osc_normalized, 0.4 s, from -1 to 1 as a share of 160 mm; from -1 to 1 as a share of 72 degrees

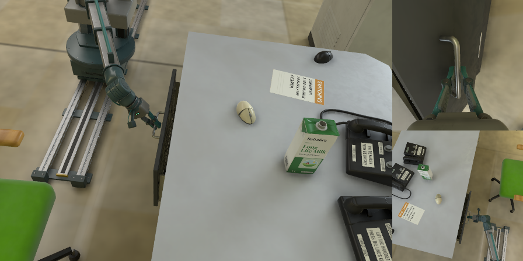R 878 497 162, 0 64 -77, 1 -77 -64, 9. Base. Camera 1789 636 1211, -65 2 -76, -8 99 10

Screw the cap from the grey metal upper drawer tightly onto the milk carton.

[0.000, -0.548, 0.000, 0.000, 0.000, 0.000, 1.00, 0.000, 0.000, 0.000]
